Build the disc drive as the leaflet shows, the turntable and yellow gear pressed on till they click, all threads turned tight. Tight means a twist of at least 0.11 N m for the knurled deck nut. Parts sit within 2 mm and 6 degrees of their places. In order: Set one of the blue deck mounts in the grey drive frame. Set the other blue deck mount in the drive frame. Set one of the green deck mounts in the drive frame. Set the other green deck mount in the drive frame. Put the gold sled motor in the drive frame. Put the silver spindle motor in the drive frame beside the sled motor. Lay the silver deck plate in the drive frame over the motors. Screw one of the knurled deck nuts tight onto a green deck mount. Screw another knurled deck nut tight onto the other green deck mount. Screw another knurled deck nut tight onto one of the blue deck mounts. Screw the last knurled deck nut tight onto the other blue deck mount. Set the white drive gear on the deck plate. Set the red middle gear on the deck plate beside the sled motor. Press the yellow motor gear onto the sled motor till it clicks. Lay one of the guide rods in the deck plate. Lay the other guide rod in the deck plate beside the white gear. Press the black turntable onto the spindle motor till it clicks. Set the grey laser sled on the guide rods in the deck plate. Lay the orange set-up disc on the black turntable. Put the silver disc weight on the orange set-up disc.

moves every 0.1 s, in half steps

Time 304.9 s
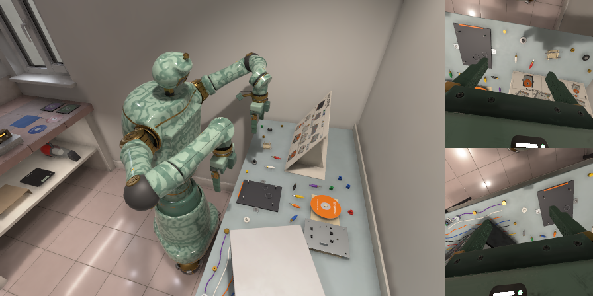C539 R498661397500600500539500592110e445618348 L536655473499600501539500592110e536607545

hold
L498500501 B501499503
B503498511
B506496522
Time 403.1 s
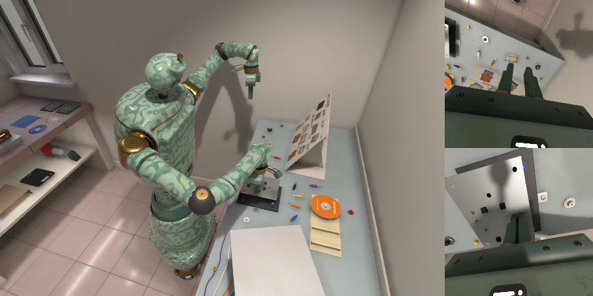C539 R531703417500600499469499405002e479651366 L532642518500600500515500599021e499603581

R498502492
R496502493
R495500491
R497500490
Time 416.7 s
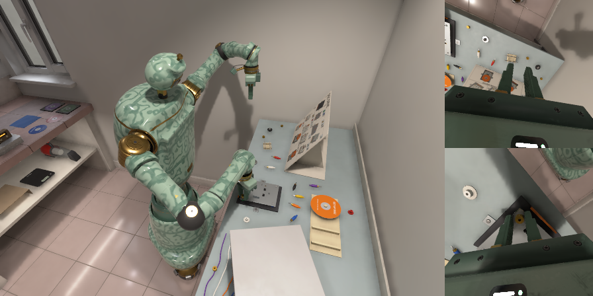C539 R516710416501600500429501570023e470662360 L532642518500600500515500599021e499603581

R500500500500388500500
R498498501500386500500
R498498501500386500500
R500498500500388500500
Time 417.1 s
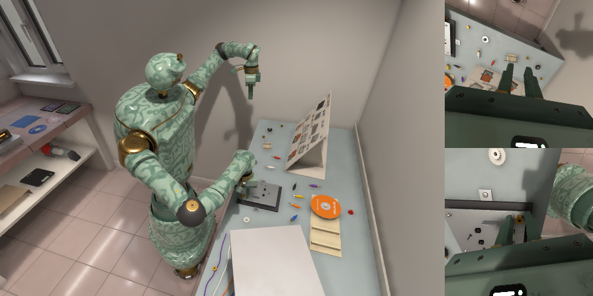C539 R516710416501600500400501494023e471655358 L532642518500600500515500599021e499603581

R500498500500388500500
R500500500500386500500
R498500501500386500500
R498498501500386500500
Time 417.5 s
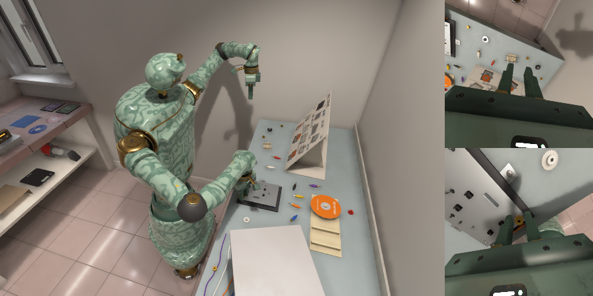C539 R516710416500600500437500422023e473648358 L532642518500600500515500599021e499603581

R500498500500388500500
R500498500500388500500
R499498498500386500500
R497498499500386500500
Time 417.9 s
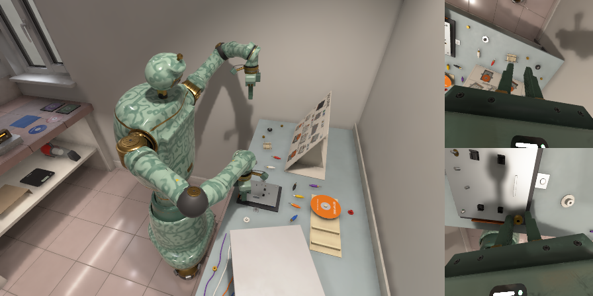C539 R516710415501600499516499401023e474641358 L532642518500600500515500599021e499603581

R498498501502386499500
R498498501502388499500
R500500500500388500500
R500500500500386500500
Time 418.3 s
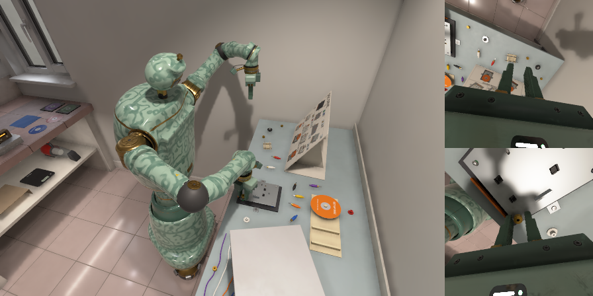C539 R516710415501600500584499445023e475636358 L532642518500600500515500599021e499603581

R500498500500386500500
R498498501500386500500
R498498501500386500500
R498500501500388500500
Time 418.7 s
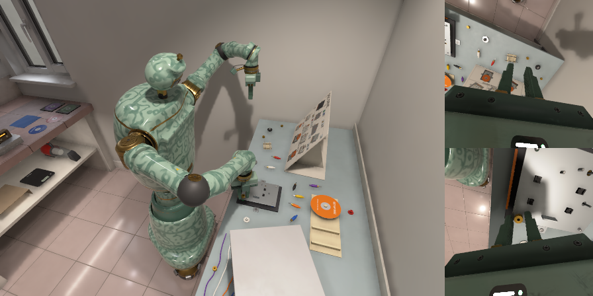C539 R516710415500600500597500525023e476631359 L532642518500600500515500599021e499603581

R500500500500388500500
R500498500500386500500
R498498501500386500500
R497500499500386500500
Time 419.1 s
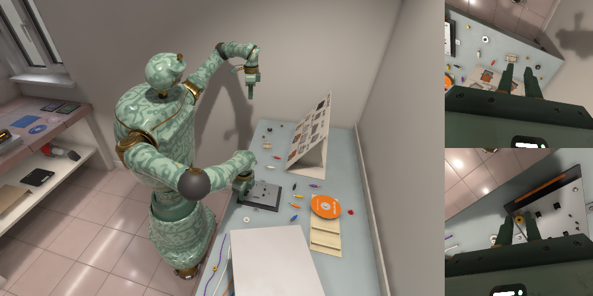C539 R516710415500600500546500589023e477626361 L532642518500600500515500599021e499603581

R500500500500402500486
R500498500500480500500
R497498499500564500500
R497498499500606500500
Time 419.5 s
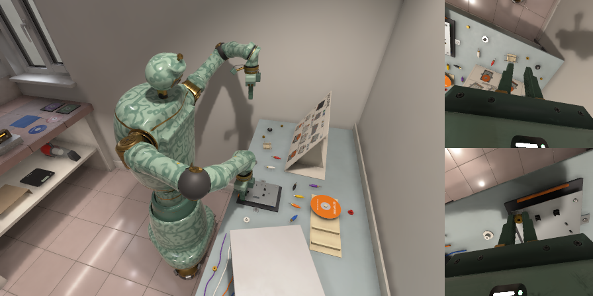C539 R516710416501600500539500592014e477626361 L532642518500600500514500599021e499603581

R497498499500614500500
R499498498500616500500
R499498498500616500500
R499498498500614500500
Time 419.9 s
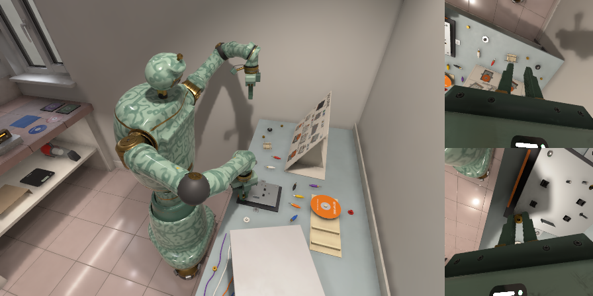C539 R516710415501600500597500522014e476630360 L532642518500600500515500599021e499603581

R500498500500612500500
R500498500500614500500
R500500500500614500500
R502500499499614498500
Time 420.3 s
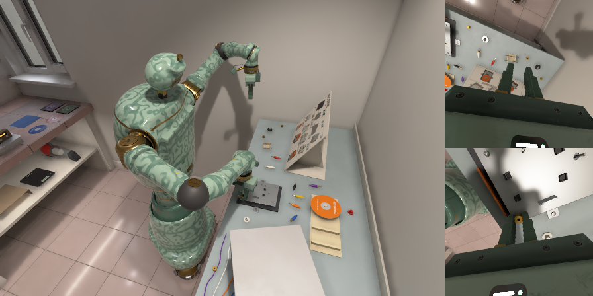C539 R516710415500600500582500443014e475635359 L532642518500600500515500599021e499603581

R502500499499614498500
R501500497499614498500
R501500497499614498500
R503500497500614500500
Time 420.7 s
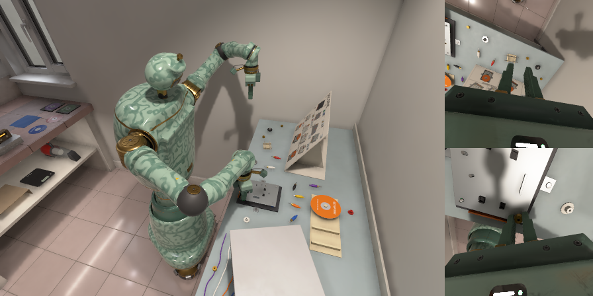C539 R516710416500600500513500401014e474640358 L532642518500600500514500599021e499603581

R503500497500612500500
R503500497499614498500
R503500495499614498500
R503500495499614498500
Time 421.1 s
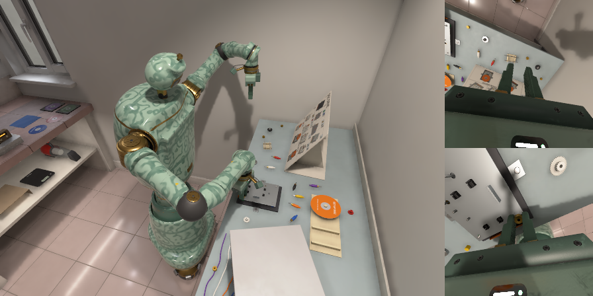C539 R516710416500600500436500424014e473646357 L532642518500600500514500599021e499603581

R503500495499614498500
R503500495498614501500
R503500495498614501500
R500500494500614500500
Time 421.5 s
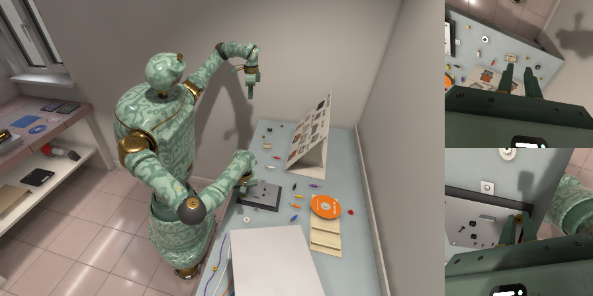C539 R516710416500600500400500497014e472652358 L532642518500600500514500599021e499603581

R500500494499614498492
R500500494498614501500e492538507
R500500494498614501500
R500500494498614501500
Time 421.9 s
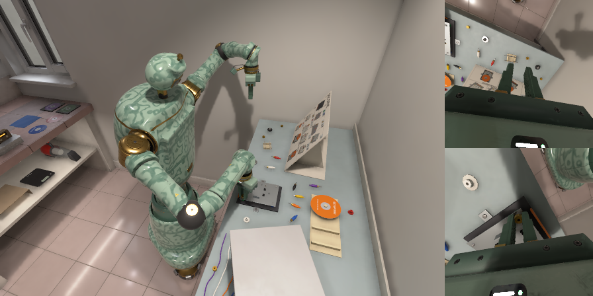C539 R516710416501600500430500572014e470660359 L532642518500600500514500599021e499603581

R498500494500606500500
R498500494500568500500
hold
hold
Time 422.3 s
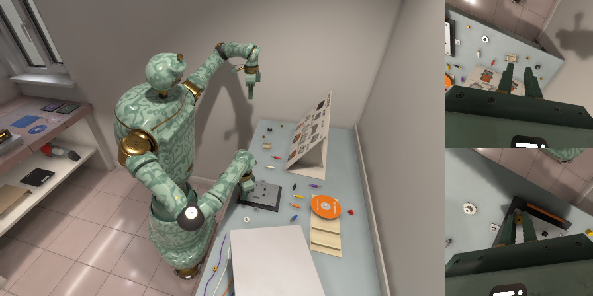C539 R516710416501600500464500593014e469664361 L532642518500600500515500599021e499603581

hold
R499500498500500500500
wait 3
R500500500500500500500
hold
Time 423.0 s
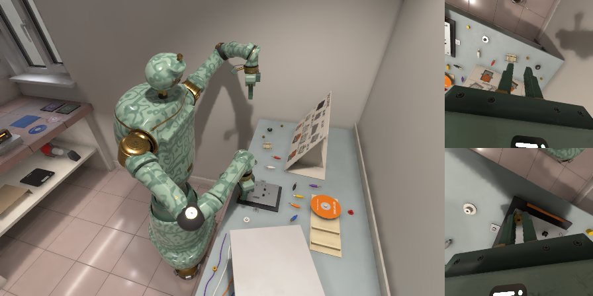C539 R516710416501600500465500594014e469665361 L532642518500600500515500599021e499603581

hold
hold
R500500500500500500500
hold
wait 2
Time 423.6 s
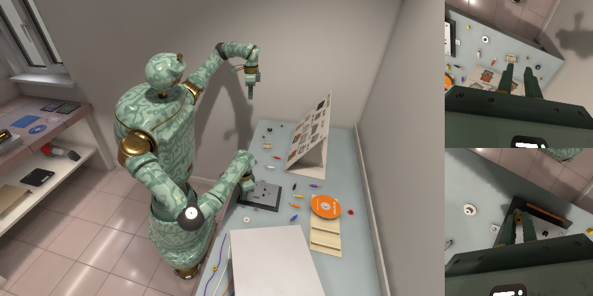C539 R516710416501600500466500594014e469665361 L532642518500600500515500599021e499603581

R499500498498450501510
R499500496498402501509
R499498496500384500500
R497498499500386500500
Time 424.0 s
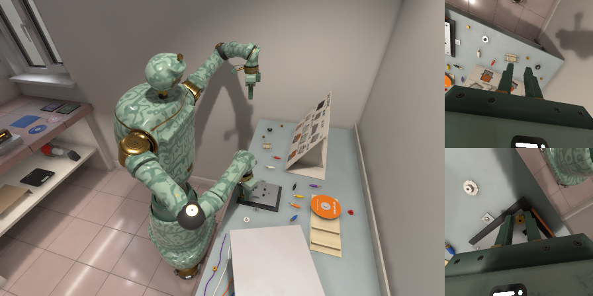C539 R517710415500600500422500562023e470660359 L532642518500600500515500599021e499603581

R497498499500386500500
R498498501500386500500
R500498500500386500500
R500498500499388498500
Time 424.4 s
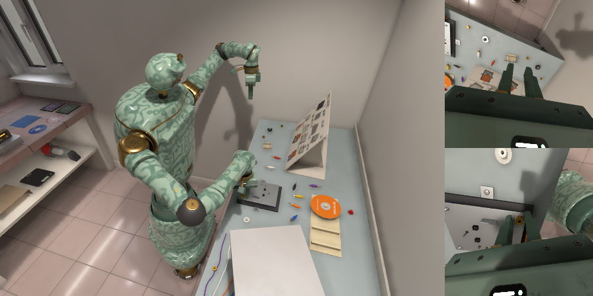C539 R516710415501600500401500483023e472652358 L532642518500600500515500599021e499603581

R498498501500388500500
R498498501500386500500
R500498500502386499500
R500498500502386499500
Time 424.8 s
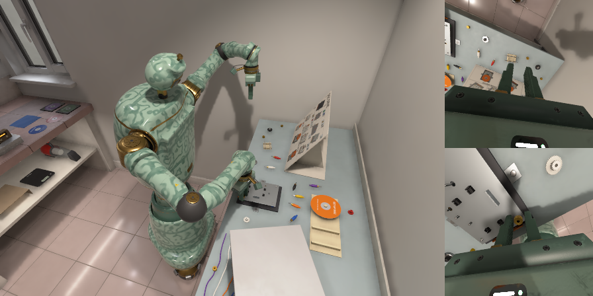C539 R516710415501600500446501416023e473646357 L532642518500600500515500599021e499603581

R500498500500388500500
R498498501499388498500
R498498501499386498500
R500498500500386500500
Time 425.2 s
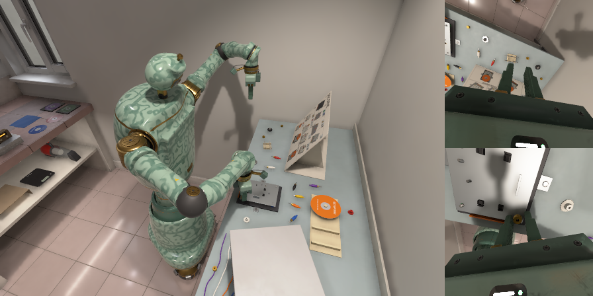C539 R516710415501600500526500403023e474640357 L532642518500600500515500599021e499603581

R500498500500386500500
R500498500500388500500
R498498501500388500500
R498498501500386500500
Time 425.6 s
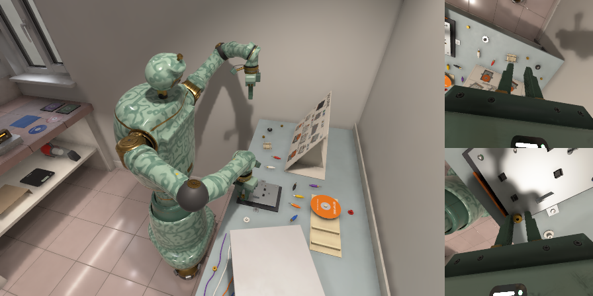C539 R516710415501600500589500454023e475634358 L532642518500600500515500599021e499603581

R498498501500386500500
R500498500500386500500
R500498500500386500500
R497500499500386500500
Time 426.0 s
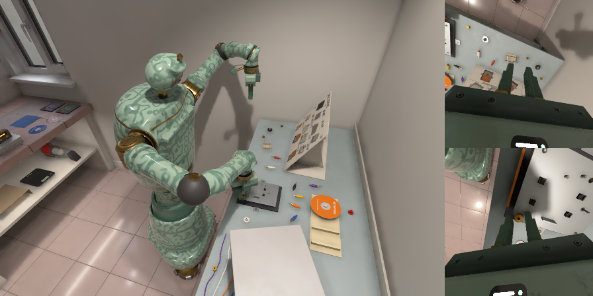C539 R516709415500600500594500535023e476629360 L532642518500600500515500599021e499603581

R497500499500388500500
R500498500500388500500
R500498500500386500500
R500498500500400500486
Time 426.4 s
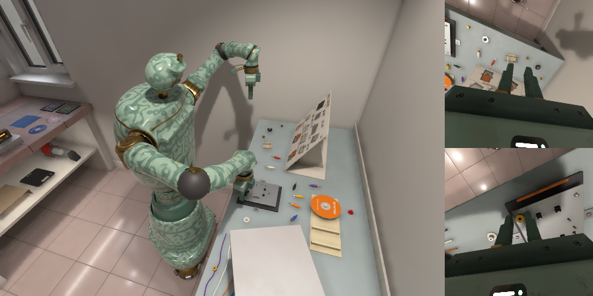C539 R516709415500600500537500593023e477625361 L532642518500600500515500599021e499603581

R498498501500478500500
R496498495500564500500
R497498497500608500500
R497498497501616502494
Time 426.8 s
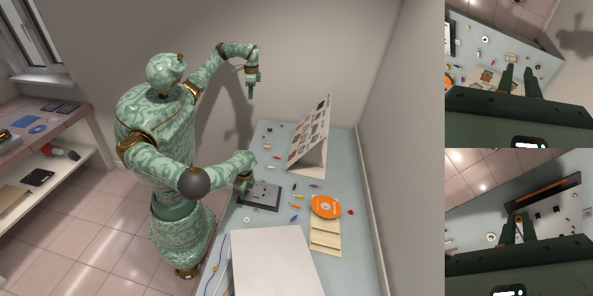C539 R516709416501600500556499583014e477626361 L532642518500600500514500599021e499603581

R497498497501616502500
R499500496500618500500
R499500496500618500500
R499500496500618500500
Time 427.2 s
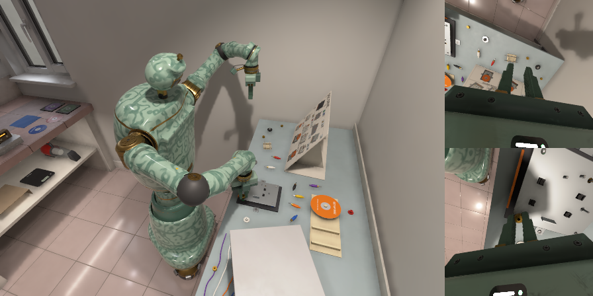C539 R516709415501600501599499514014e476631359 L532642518500600500515500599021e499603581

R499500496501616502500
R499500496501616502500
R499500496500618500500
R501500496498618501500
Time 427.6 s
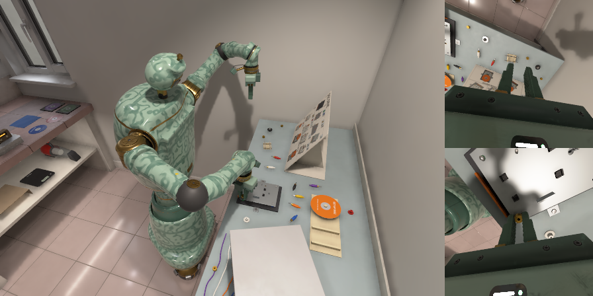C539 R516709416501600501577500436014e475635358 L532642518500600500515500599021e499603581

R501500496499618503500
R501500496500616500500
R501500496500616500500
R501500496500618500500
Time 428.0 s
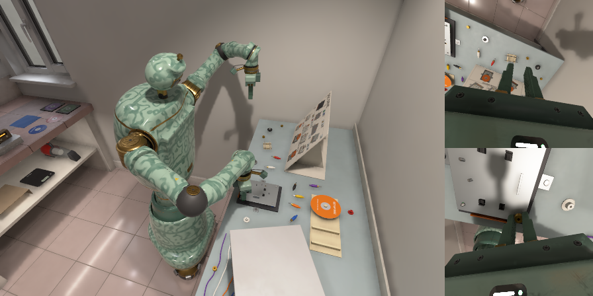C539 R516710416501600501505501400014e474641357 L532642518500600500515500599021e499603581

R502500493500618500500
R502500493500618500500
R502500493500618500500
R502500493500618500500
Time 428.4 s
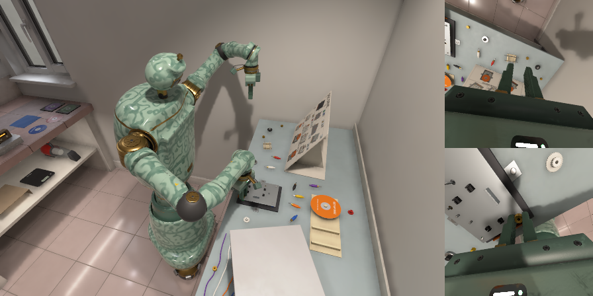C539 R516710416501600500429501430014e473647357 L532642518500600500514500599021e499603581

R502500493500618500500
R499500492498618501500
R499500492498618501500
R499500492499618503500
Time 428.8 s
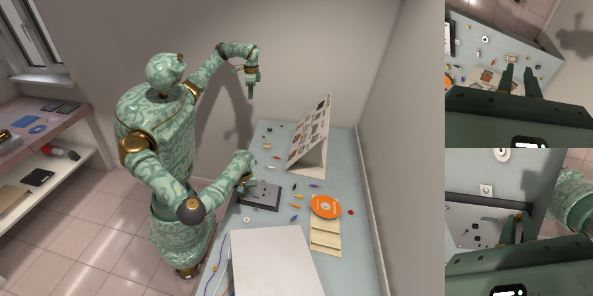C539 R516710416501600500400501505014e471653358 L532642518500600500514500599021e499603581

R499500492501618502500
R499500492500618500500
R499500492498618501500
R498500492499610503500
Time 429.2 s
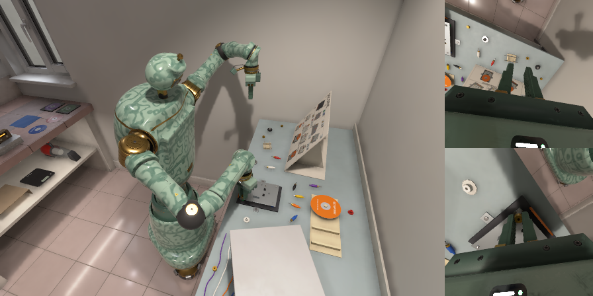C539 R516710416501600500437500578014e470660359 L532642518500600500514500599021e499603581

R498500492500572500500
hold
hold
R498500492499504503500
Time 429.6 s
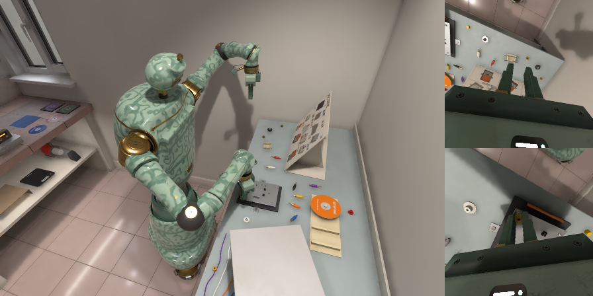C539 R516710416501600501463500593014e469663360 L532642518500600500515500599021e499603581

hold
hold
R499500498500500500500
hold
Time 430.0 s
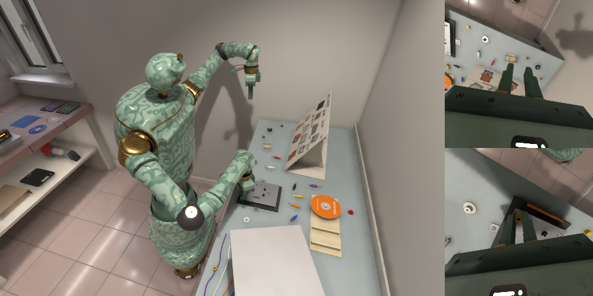C539 R516710416501600501463500593014e469663360 L532642518500600500515500599021e499603581

hold
hold
R500500500500500500500
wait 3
R499500498500494500510
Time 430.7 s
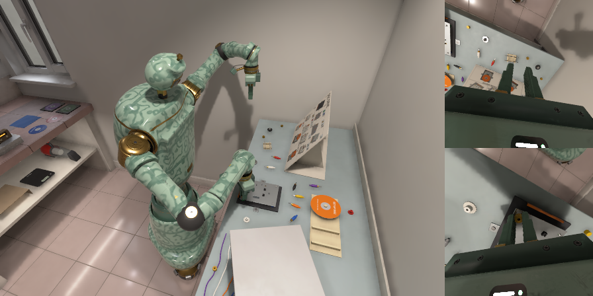C539 R516710416501600501462500593014e469663360 L532642518500600500515500599021e499603581

R499500496498458501509
R498500494497416499500
R499498496499392498500
R497498499500388500500
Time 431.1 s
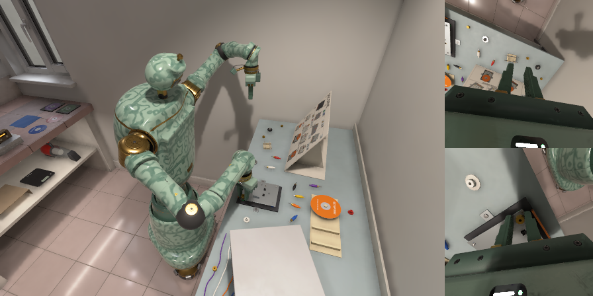C539 R516710415501600500416501554023e470658359 L532642518500600500515500599021e499603581

R497498499500386500500
R500500500500386500500
R500498500500386500500
R500498500499388498500
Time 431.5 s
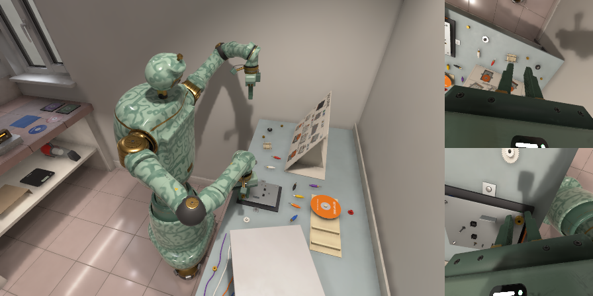C539 R516710415501600500404501473023e472651357 L532642518500600500515500599021e499603581

R498498501499388498500
R498498501500386500500
R500498500500386500500
R500500500500388500500
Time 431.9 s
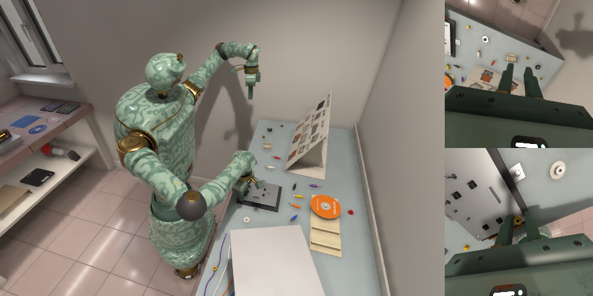C539 R516710415501600500455501411023e473645357 L532642518500600500515500599021e499603581

R498500501499388498500
R498498501501386497500
R498498501500386500500
R500500500500386500500
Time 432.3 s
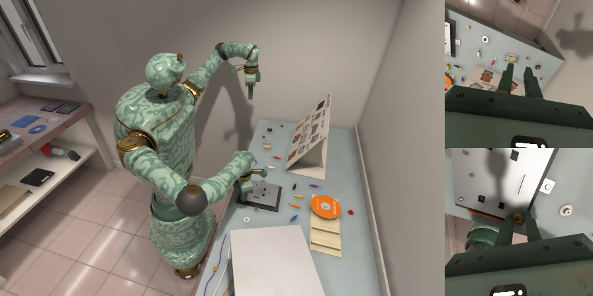C539 R516710415501600501536500407023e474639357 L532642518500600500515500599021e499603581

R500500500500386500500
R498498501500388500500
R498498501500388500500
R500498500500386500500
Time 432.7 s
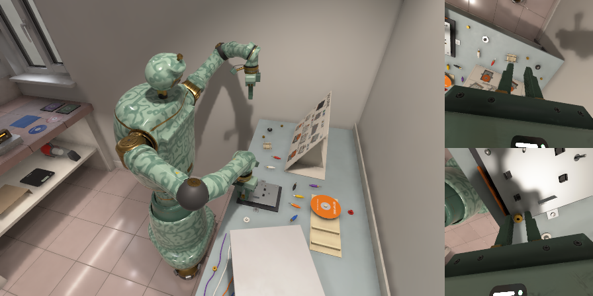C539 R516710415500600501593500463023e475634358 L532642518500600500515500599021e499603581

R500498500499386498500
R498498501500386500500
R498500501500386500500
R500498500502388499500
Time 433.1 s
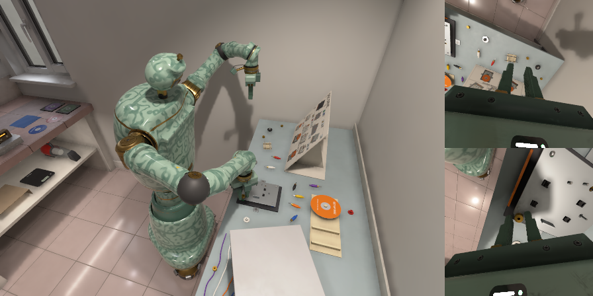C539 R516710415500600500589500545023e476629360 L532642518500600500515500599021e499603581

R498500501500388500500
R499498498499386498500
R500498500500386500500
R500498500500402500486
